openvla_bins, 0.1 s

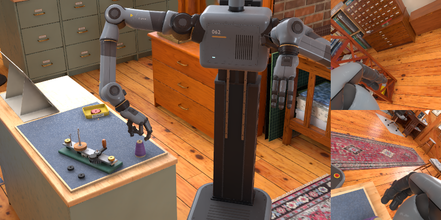R -110 106 1970, 3 89 46, 93 15 -35, 52, tips 17 13 123, 27 81 125, 6 81 124, -13 40 67. L 372 -44 1520, 4 89 45, 28 -44 85, 96, tips 17 13 122, 29 -106 123, 6 -107 125, -18 -107 121. Base. Camera 1094, -3 -89 -45

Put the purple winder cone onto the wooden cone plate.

128 134 131 128 128 128 138 128 128 128 128 128 128 128 128 128 128 128 128 128 128 128 128 128 128 255 128 128 128 128 128 128 128 128 128 128 128 128 128 128 128
